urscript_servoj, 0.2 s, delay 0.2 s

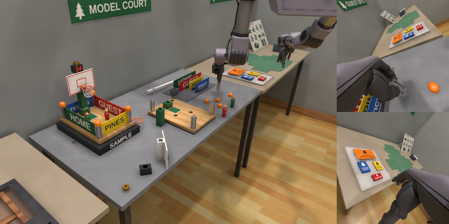R joints 25 -14 54 -20 -43 12, 618 -139 180, 0 0 -100, 100 0 0, 96, tips 15 -12 123, 26 105 124, 5 106 125, -16 106 122, -40 102 103. L joints -7 2 86 3 -41 -2, 427 282 108, 0 0 -100, -100 2 0, 16, tips 15 -31 124, 22 -62 125, 5 -62 125, -11 -40 60, -27 -37 55. Torso joints 718. Base. Camera -1214 376 753, 86 13 -49, 15 -99 1
servoj([0.4355, -0.2398, 0.9449, -0.3437, -0.7591, 0.2033]) # right
rq_move(0) # right
set_thumb([0.015, -0.012, 0.123]) # right
set_index([0.026, 0.105, 0.124]) # right
set_middle([0.005, 0.106, 0.125]) # right
set_ring([-0.016, 0.106, 0.122]) # right
set_little([-0.040, 0.102, 0.103]) # right
servoj([-0.1272, 0.0340, 1.4953, 0.0555, -0.7184, -0.0379]) # left
rq_move(212) # left
set_thumb([0.015, -0.031, 0.124]) # left
set_index([0.022, -0.062, 0.125]) # left
set_middle([0.005, -0.062, 0.125]) # left
set_ring([-0.011, -0.040, 0.060]) # left
set_little([-0.027, -0.037, 0.055]) # left
set_torso([0.718])
set_base([0.000, 0.000, 0.0000])

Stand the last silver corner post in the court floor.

servoj([-0.2682, 0.1153, 1.5902, -0.1790, -0.6934, 0.3746]) # left
rq_move(251) # left
set_thumb([0.017, -0.049, 0.118]) # left
set_index([0.021, -0.052, 0.122]) # left
set_middle([0.005, -0.053, 0.121]) # left
set_ring([-0.011, -0.041, 0.057]) # left
set_little([-0.027, -0.038, 0.053]) # left
